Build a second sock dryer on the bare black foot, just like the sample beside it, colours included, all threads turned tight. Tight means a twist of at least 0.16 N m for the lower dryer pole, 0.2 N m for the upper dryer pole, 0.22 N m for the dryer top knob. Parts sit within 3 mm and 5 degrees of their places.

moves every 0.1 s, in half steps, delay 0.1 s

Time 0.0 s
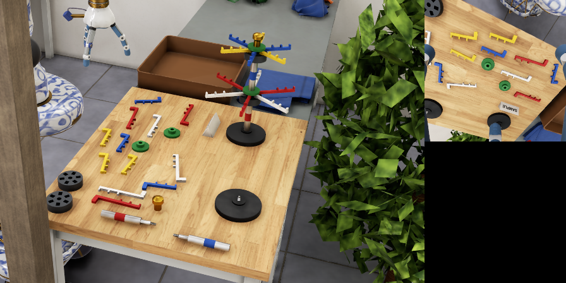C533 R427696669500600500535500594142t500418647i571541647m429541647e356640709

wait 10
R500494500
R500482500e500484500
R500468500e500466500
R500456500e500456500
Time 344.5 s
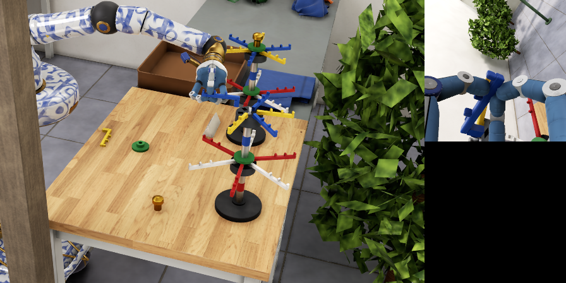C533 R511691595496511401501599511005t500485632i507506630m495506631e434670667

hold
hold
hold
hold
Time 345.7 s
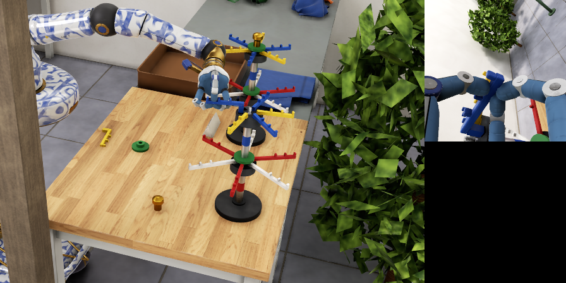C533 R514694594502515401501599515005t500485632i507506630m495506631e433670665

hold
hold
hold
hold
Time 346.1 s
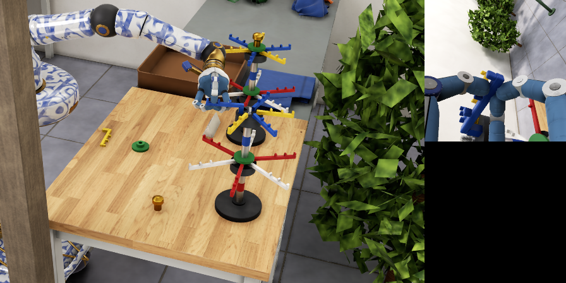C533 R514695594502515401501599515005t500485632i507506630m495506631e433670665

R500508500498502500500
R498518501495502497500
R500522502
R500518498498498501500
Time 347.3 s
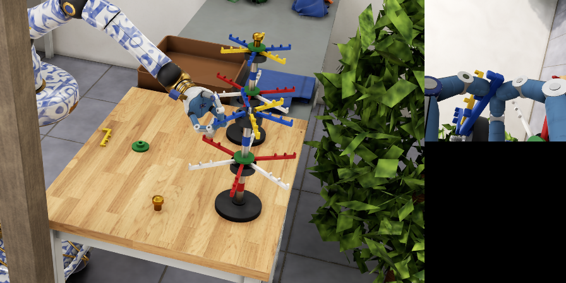C533 R521699578564510424497599510005t500485632i507506630m495506631e416652651

R535504471504440499500e434548384
R530498478500452498500e440564394
R513494489499476498500e465540440
R497494497499498498500e489506485
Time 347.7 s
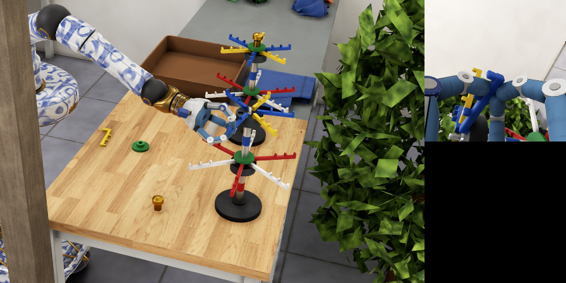C533 R527700573587511453493599510005t500485632i507506630m495506631e404660630

R495496503499506498500e500496502
Rt500511493m511491490
hold
R500498500
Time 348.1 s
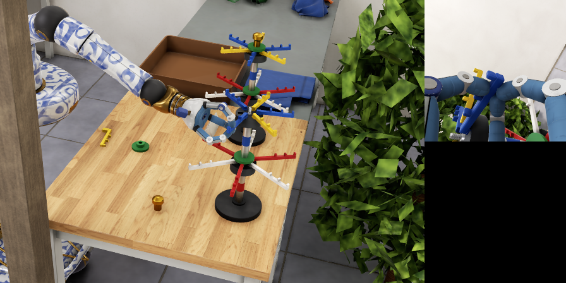C533 R527700573586510451494599510005t500485632i507506630m495506631e403660628

hold
hold
hold
hold
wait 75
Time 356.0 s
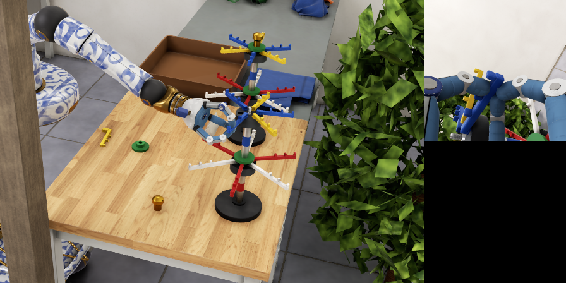C533 R527700573586510451494599510005t500485632i507506630m495506631e403660628

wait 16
Rt500510494i491492492m510491491
Rt500505497i495496496m505496496
Rt500499500i499500500m501500500
R500500500i501501500m499500500e495506495
Rt500498500i502501500m498501500
Rt500498499i502501499m498501499
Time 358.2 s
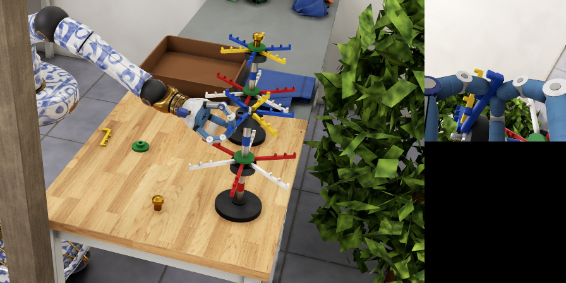C533 R527700573586510451494599510007t500483632i507507631m494507631e402661628

Rt500496499i503502499m497502499
Rt500490500i511505501m486506500
Rt500486502i516507502m482508501
Rt500490501i515506503m484507502
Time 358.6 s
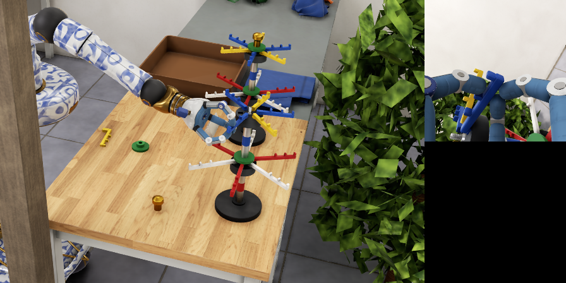C533 R527700573586510451494599509017t500479631i511509630m490509630e402661628

Rt500496501
Ri505502501
hold
hold
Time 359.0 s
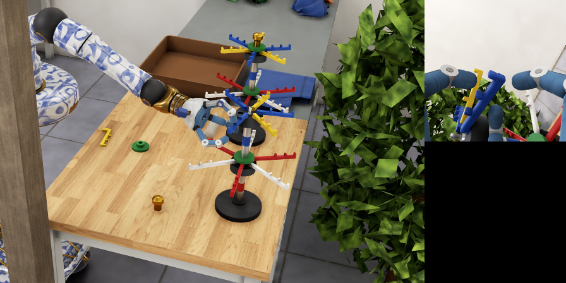C533 R527700573586510451494599510044t500469633i526515633m474516632e402661628

R500502500
Re496506493
hold
hold
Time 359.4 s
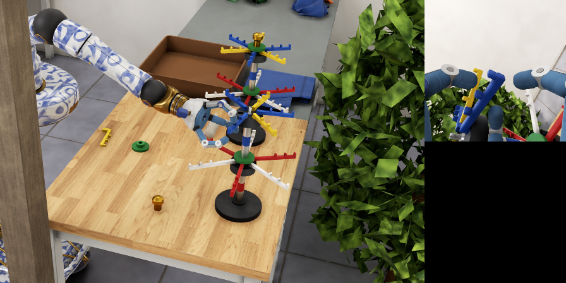C533 R527700573586510451494599510045t500469633i526515633m474516632e402662627

R500500502
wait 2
R488498507
R474496515
R453494524
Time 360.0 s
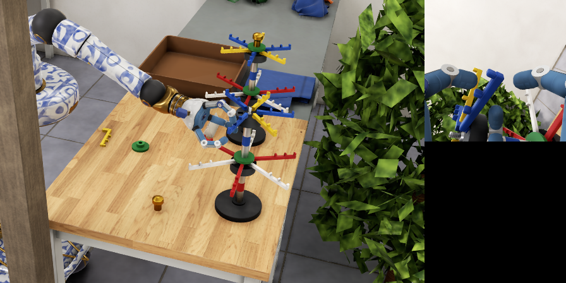C533 R526700573586510451494599509045t500470633i526515633m474516632e401661627

R439496533501500502500e449456498
R433510540506504508500e452454505
R435532542510508517500
R440560548515510526500
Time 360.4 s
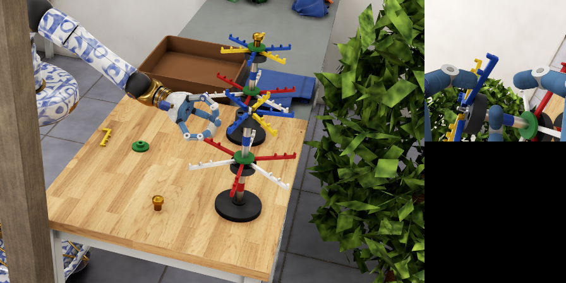C533 R514701580585513450492599512045t500470633i526515633m474516632e391652627

R441580552518510531500
R440586556519508535500
R439584558518504537500
R440580562516502537500
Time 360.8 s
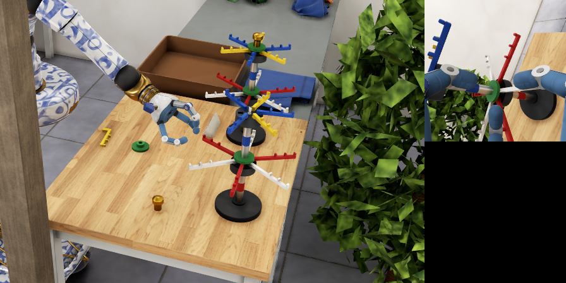C533 R501717591577536447473593524045t500470633i527515633m474516632e390643635

R440578566516500537500
R437574570518498537500
R434570573518494537500e518470555
R433564575516492537500
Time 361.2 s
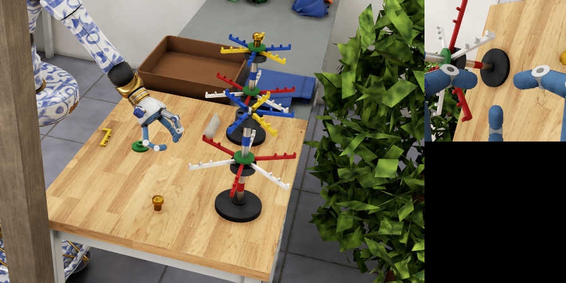C533 R487735606565560454451580534045t500470633i527515633m474516632e392637643

R431558578516490537500
R428554580518488537500
R429548578519488535500
R429542574517486533500
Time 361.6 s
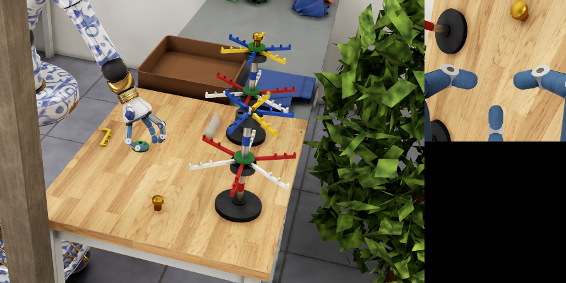C533 R472748623550580467429560538045t500470633i527515633m474516632e395632655

R432538572516486528500
R432532572516486528500
R427530575518484529500e539500616
R421526584520480529500
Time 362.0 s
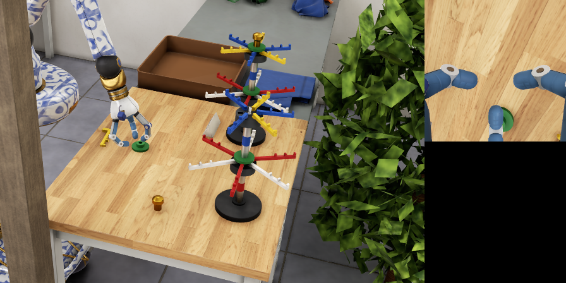C533 R458757639534592481415539535045t500470633i527515633m474516632e401629673

R414526581519478531500
R414524579522478530500
R416522579522478530500
R430522564519480525500
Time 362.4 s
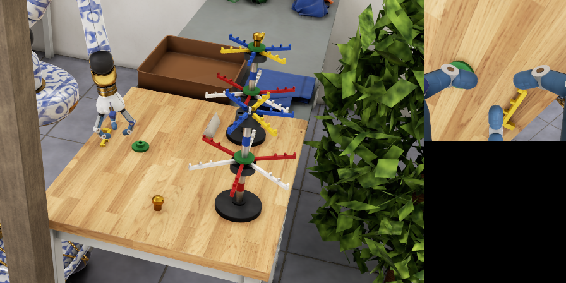C533 R439762658516599499404515525045t500470633i527515633m474516632e403628685

R448524546514484518500
R472518524
hold
hold
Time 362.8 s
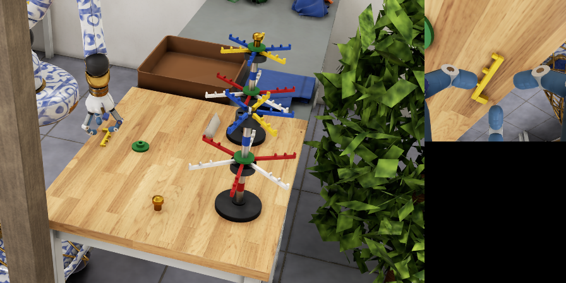C533 R427767668503600509401501515045t500470633i527515633m474516632e405630686

hold
R498526501t500503499i495498500m504497500
R496550501
R496552499i496498500
